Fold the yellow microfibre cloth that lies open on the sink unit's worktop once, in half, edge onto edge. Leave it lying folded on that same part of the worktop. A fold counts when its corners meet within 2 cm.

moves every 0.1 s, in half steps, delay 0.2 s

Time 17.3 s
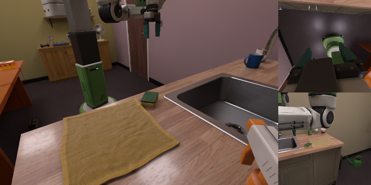C528 R518524474500600500432500427094e518485554

hold
Re504512498
Re509530492
Re514544486
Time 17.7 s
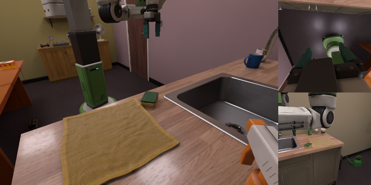C528 R518524474500600500432500427094e518486553

R498500499500500500460e516546485
R491502489500500500460e525542474
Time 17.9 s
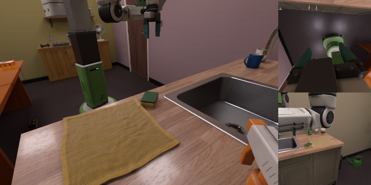C528 R518524474500600500432500427094e520491552

R483504477500502500460e533524465
R470508458e548510449
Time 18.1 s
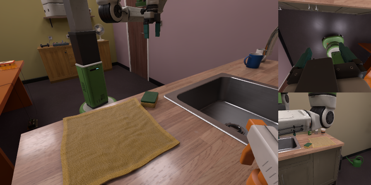C528 R518524473500600500432500427094e521493551

R459510444500504500500e566516422
R446514428500506500460e583524387
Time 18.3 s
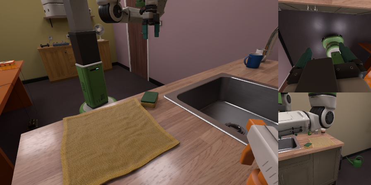C528 R515525469500600500431500427088e527496545

R437514417500506500460e588516360
R433516412500506500460e580500345
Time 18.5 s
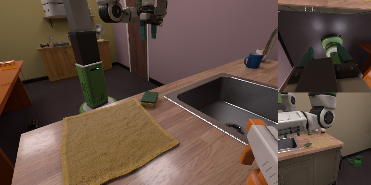C528 R510526462500600500430500429070e535498534

R432516410500508500465e566496333
R437514417499508502500e544494340
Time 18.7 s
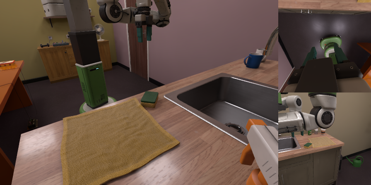C528 R503528453501600500428500430052e544498518

R443512425499508502500e529492361
R456510441499506502500
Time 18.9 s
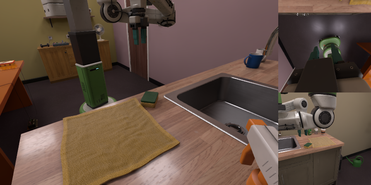C528 R496530444500600500426501433034e549498501

R467508456500504500500
R473506467500504500500e505482444
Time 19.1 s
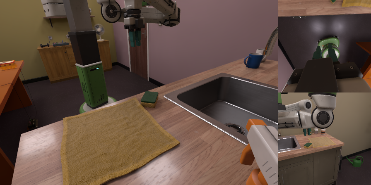C528 R492530438500600500425500434026e550497494

R478504471e502476454
R479504472500504500500e503466463
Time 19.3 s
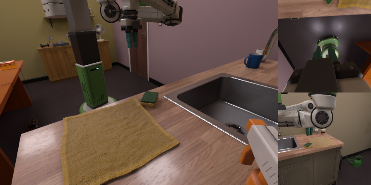C528 R488531434500600500424500435026e551495482

R479504472e501460464
R478506471499504502500e496450465
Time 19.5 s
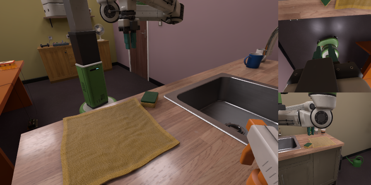C528 R486532431500600500423501436026e551492477

R475506468499504502500e494464455
R467506456500506500500e491482430
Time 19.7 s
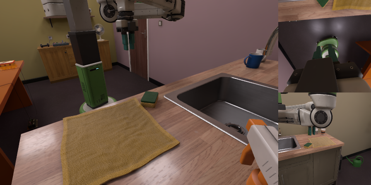C528 R484533428500600500422500437026e551487473

R459510444500506500500e481492408
R446514431500508500500
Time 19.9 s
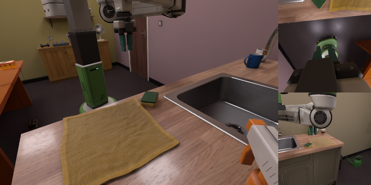C528 R481533423500600500421500439026e550484467

R438514418499508502500
R433518412499510502500
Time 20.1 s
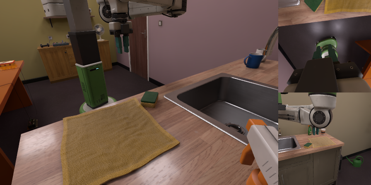C528 R476535416500600501419500441026e548484455

R432518410498510499500
R432518410498510499500
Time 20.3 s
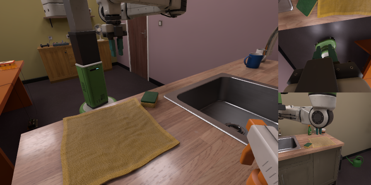C528 R469537407500600500417500444026e543485443

R430518409500510500500e438506403
R432520410499510502500e435508413
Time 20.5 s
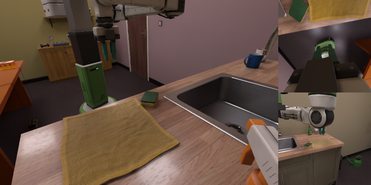C528 R462538398500600500415501447026e537486431

R432522410499510502500e433508422
R433524409497508500500e429510426
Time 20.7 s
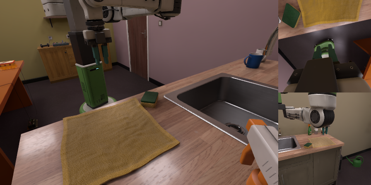C528 R457540391500600501414501449026e533486426

R433520409498506499500e426510432
R433522412500506500500e423510437
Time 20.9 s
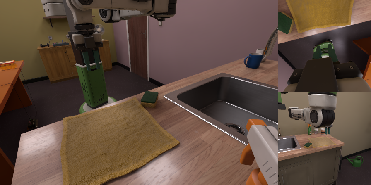C528 R448543379500600500412500452026e522487414

R436526414499506502500
R444524424
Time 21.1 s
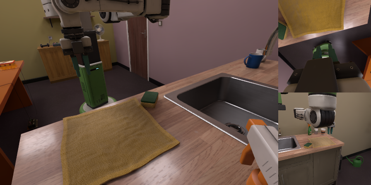C528 R441545370500600501411501454026e514488407

R452522436
R465520452
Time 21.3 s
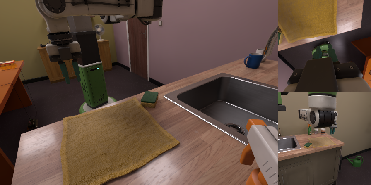C528 R435548361500600500410500456026e506490402

R476516466
R489508482
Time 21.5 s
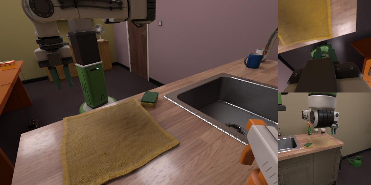C528 R431550357500600500410500456026e503491400

hold
hold
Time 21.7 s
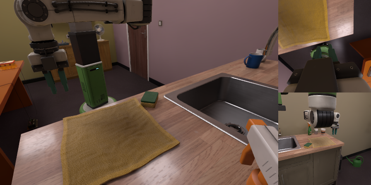C528 R429552354500600500410500456026e499492398

hold
hold
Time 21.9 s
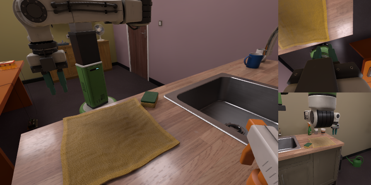C528 R429552354500600500410500456026e499493398

R494510500501500498500e493494496
R487526500501500496500e481502492
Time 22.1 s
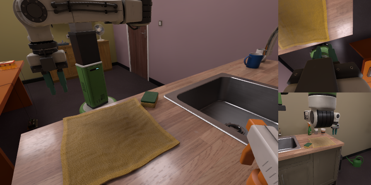C528 R429552354500600500410500456026e499493398

R482542500502500494500
R479556500504500493500
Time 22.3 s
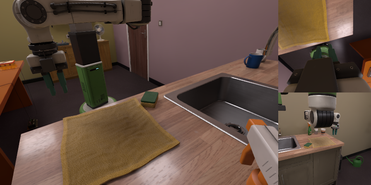C528 R428554354501600500410501456026e497492397

R476572501505500491500
R476582501506500490500
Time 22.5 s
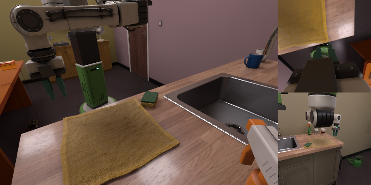C528 R426560354503600502411504456026e494495396

R482582500503500490500e454538490
R489574501502500491500e465528494
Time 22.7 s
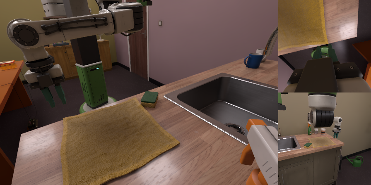C528 R423568354507600504411508456026e488500395

R494560500
R497546500
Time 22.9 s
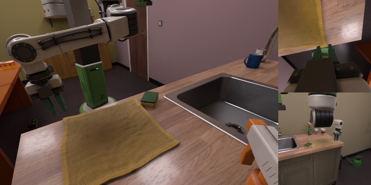C528 R422574354510599505411511456026e486502394

R500530500
R500520500
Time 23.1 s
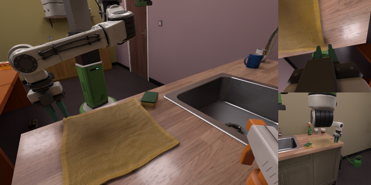C528 R422581354511599505411512456026e483506394

R500516500
R500512500
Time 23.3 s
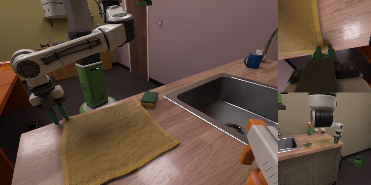C528 R422584354511599505411512456026e483507394

R500506500
hold
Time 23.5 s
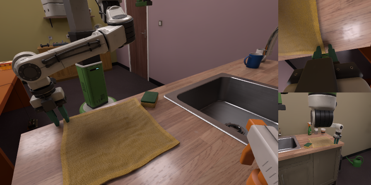C528 R422585354511599505411512456026e483508394

hold
R502506501500500500496
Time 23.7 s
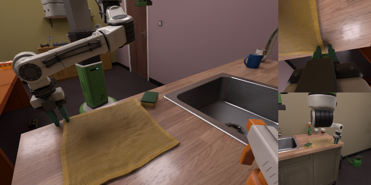C528 R422585354511599505411512456026e483508394

R502506501500500500492
R504506501
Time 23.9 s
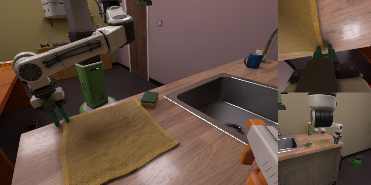C528 R422585354510599505411512456026e483508395

R504506501501500498487
hold
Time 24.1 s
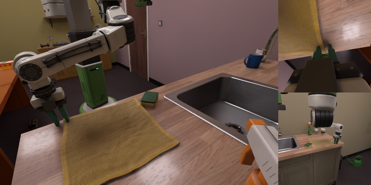C528 R422585354510599505411511456026e483508395

R506504502501500498490
R505504504500500500496
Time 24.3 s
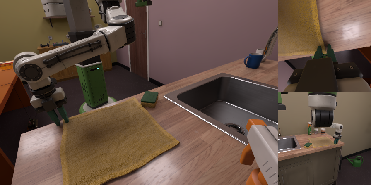C528 R422585354510599505411512456015e483508395

R505504504500500500496
hold
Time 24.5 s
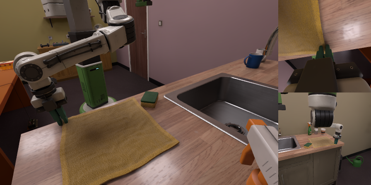C528 R422585354511599505411512456009e483508395

R505508504
hold
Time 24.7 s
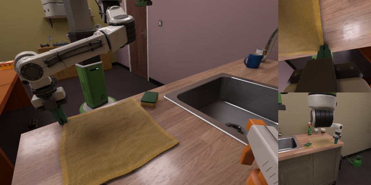C528 R422584354510599505411512456005e484508395

R506508502
hold
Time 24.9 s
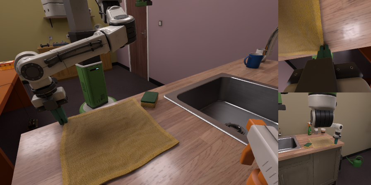C528 R423584354510599505411512456005e484508395

R505506504
R505506504
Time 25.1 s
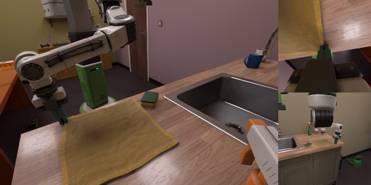C528 R423584354510599505411512456005e484508395

hold
R502504501
